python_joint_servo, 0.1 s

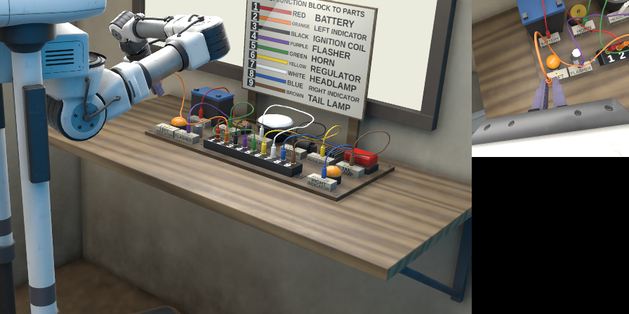R joints -6 108 -95 99 76 -82 92, 638 459 145, 49 14 -86, 27 -96 0, 10. Torso joints 628. Base. Camera -218 -1372 727, 49 80 -36, 86 -51 5
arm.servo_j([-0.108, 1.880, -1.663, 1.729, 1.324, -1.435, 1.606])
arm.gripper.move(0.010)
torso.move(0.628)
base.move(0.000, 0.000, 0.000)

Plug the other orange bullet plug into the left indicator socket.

arm.servo_j([-0.056, 1.843, -1.722, 1.820, 1.131, -1.357, 1.635])
arm.gripper.move(0.000)
